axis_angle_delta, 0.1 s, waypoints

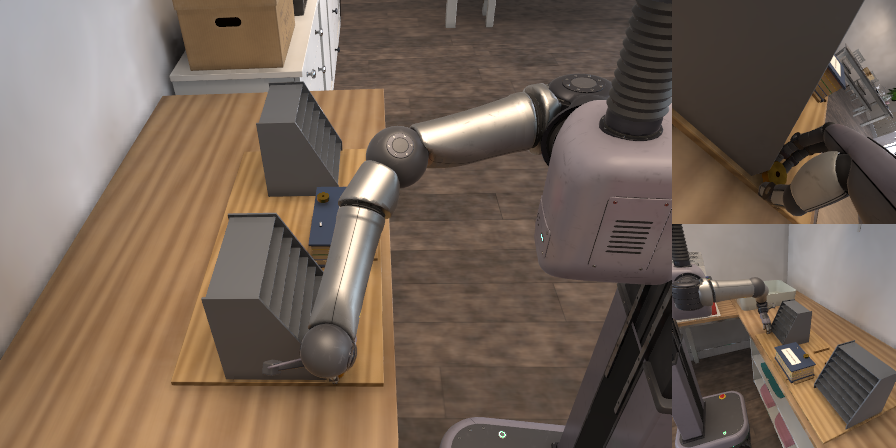R 419 87 788, 0 0 -100, 0 -100 0, 19, tips 13 23 104, 20 54 105, 5 55 105, -9 36 47. Base. Camera 291 634 1561, 15 -76 -64, -99 -15 -6

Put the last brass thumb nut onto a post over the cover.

position: 0.0 0.0 4.8; rotation: 0.48 0.40 -0.78 0.4; gripper: 0.4; thumb: 0.1 1.3 -0.4; index: -0.1 -0.7 -0.2; middle: 0.1 -0.5 -0.1; ring: 0.0 0.0 0.0
base: 0.0 0.0 0.0
